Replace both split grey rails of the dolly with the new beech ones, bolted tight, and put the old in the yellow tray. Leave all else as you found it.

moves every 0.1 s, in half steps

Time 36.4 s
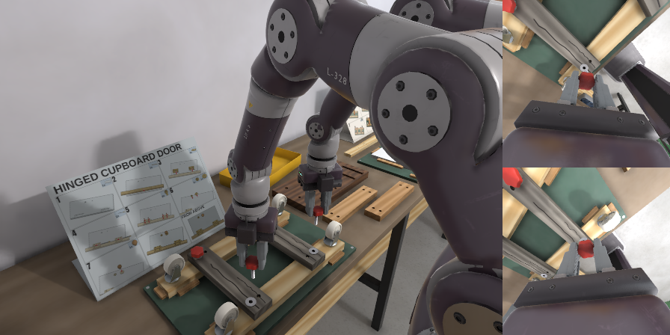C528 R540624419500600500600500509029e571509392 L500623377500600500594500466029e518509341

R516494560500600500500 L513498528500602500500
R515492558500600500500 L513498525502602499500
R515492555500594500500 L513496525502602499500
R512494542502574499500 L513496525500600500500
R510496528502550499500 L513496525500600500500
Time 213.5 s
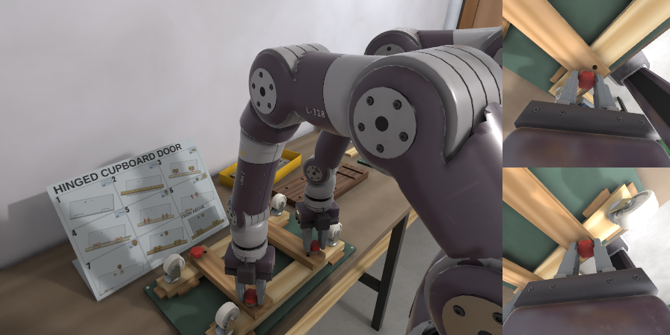C528 R538645409500600500598500519029e563524393 L498644371500600500598500479029e514524346

hold
hold
R502498499500510500500 L502498499500510500500
R502498499500550500500 L502498499500550500500
R502498499500592500500 L502498499500592500500
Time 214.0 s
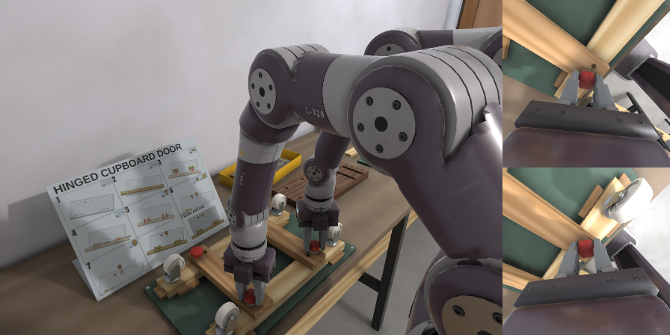C528 R538645409500600500600500493029e563524392 L498644371500600500589500455029e514524346

R502498499500610500500 L502498499500612500500
R500498497500614500500 L503498497500616500500
R500498497498616501500 L503498497500616500500
R499498498498616501500 L503498497500614500500
R499498498498616501500 L503498497500614500500
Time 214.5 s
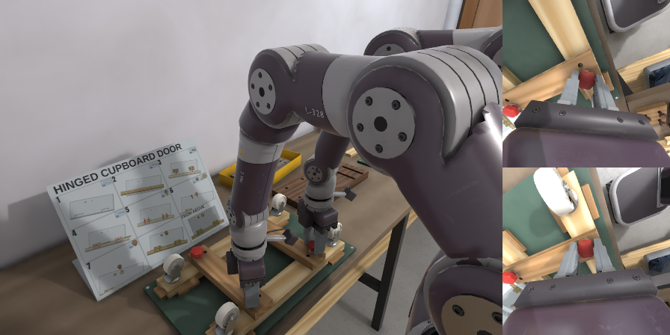C528 R538645409500600500541500409029e563524392 L498644372500600500502500400029e513524346

R499498498498616501500 L503498497500614500500
R499498498498616501500 L503498497500616500500
R500498500498614501500 L503498497500616500500
R500498500500616503500 L503498497499616498500
R500498500500618503500 L503498497499616498500
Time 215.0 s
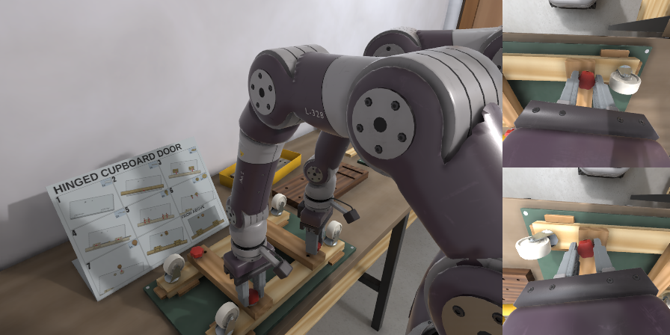C528 R538645409501600500438500422029e563524392 L498644372500600500412500452029e514524346

R498498501500616503500 L503498497500616500500
R498498501500616503500 L502498496500616500500
R500498500500616503500 L502498496500616500500
R500498500500616503500 L502498496500616500500
R501498502500618503500 L502498496500618500500
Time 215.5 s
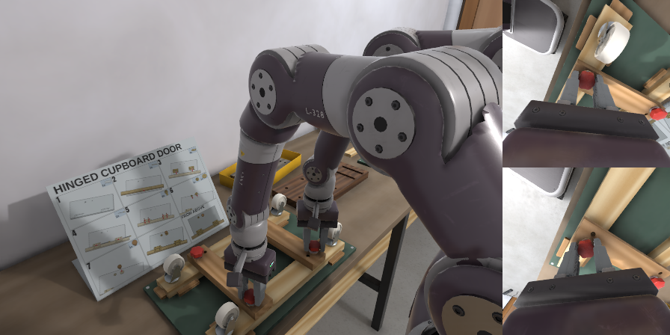C528 R538645409501600500402501518029e562524392 L498644372500600500417500556029e514524346

R501498502501616502500 L502498496500616500500
R501498502501616502500 L502498496500616500500
R501498502501614502500 L502498496500614500500
R501498502501618502500 L500498497500616500500
R503498500501616502500 L500498497500616500500
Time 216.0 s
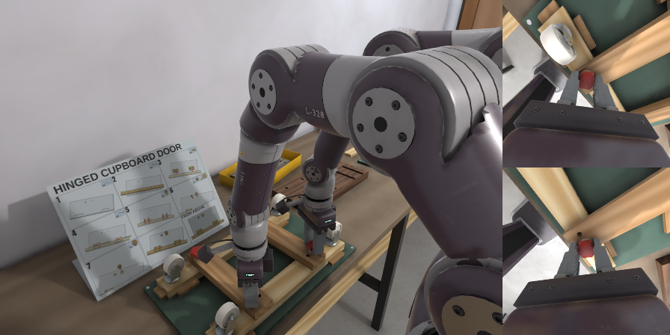C528 R538645409501600499472501596029e562524393 L498644372500600500511500599029e514524346

R503498500501616502500 L500498497500616500500
R503498500501608502500 L500498497500608500500
R503498500501568502500 L502498499500566500500
L502498499500522500500
L502498499500504500500
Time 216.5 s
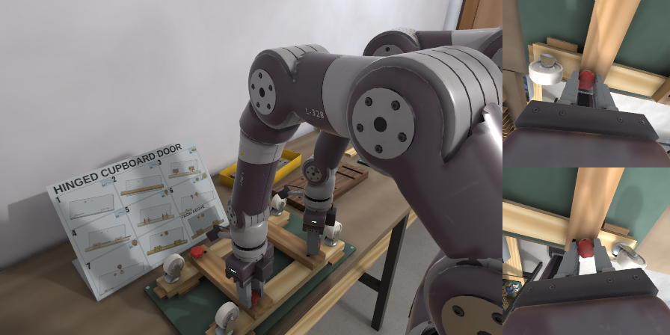C528 R538645409501600499533500594029e562524393 L498644371500600500567500574029e514524346

hold
R502498499503500500512 L502498499500500500512
hold
hold
hold
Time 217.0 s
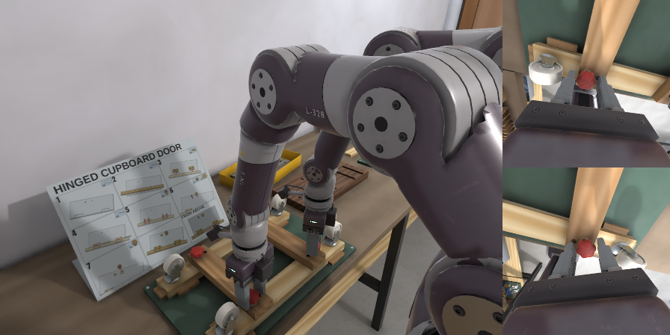C528 R538645409500600500534499594041e562524392 L498644372500600500568500574041e514524346

R502498499500492500500 L502498499500492500500
R502498499500452500500 L502498499500452500500
R502498499500408500500 L502498499500408500500
R502498499500386500500 L500498497498388501500
R502500499500382500500 L500500497498384501500
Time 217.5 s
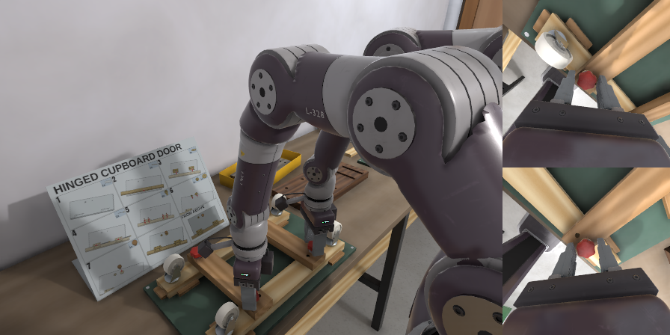C528 R538645409500600500466500594041e562524392 L498644371500600500506500600041e514524346

R502500499500384500500 L502500499500384500500
R502498499500386500500 L502498499500384500500
R502498499500386500500 L500498500500384500500
R502498499500384500500 L500498500500384500500
R502498499501386502500 L502498499500386500500
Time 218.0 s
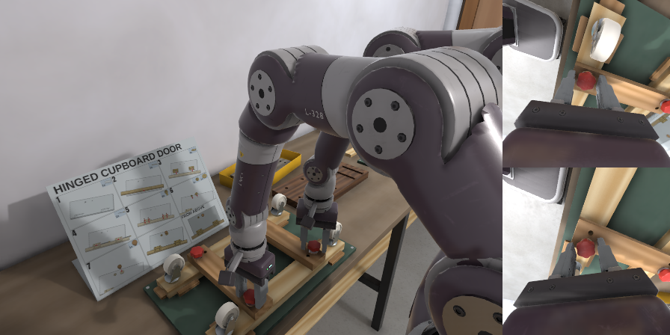C528 R538645409500600500401500513041e563524393 L498644371500600500414500551041e513524346

R502498499501386502500 L502498499498386501500
R502498499502384499500 L502498499498386501500
R502498499502384499500 L502498499500384500500
R502498499502384499500 L502498499500384500500
R502498499500386500500 L502498499500386500500
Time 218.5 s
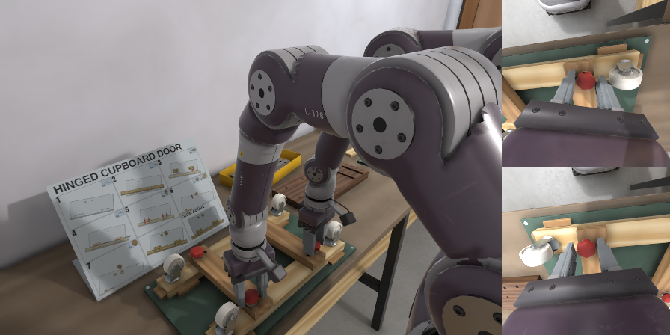C528 R538645409500600500442500418041e563524393 L498644371501600499415500448041e513524346

R502498499500384500500 L502498499501384502500
R502498499502384499500 L502498499501384502500
R502498499502384499500 L502498499500384500500
R502498499500384500500 L502498499500384500500
R502498499500384500500 L502498499500384500500
